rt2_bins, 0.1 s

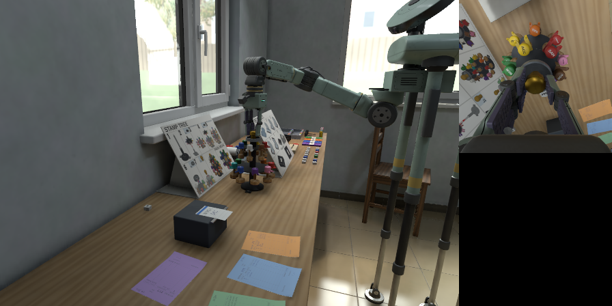R 717 281 238, 0 0 -100, -91 41 0, 30. Base. Camera 437 1355 436, 32 -91 -25, -94 -34 0

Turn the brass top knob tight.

0 128 128 128 128 128 86 255 128 128 128
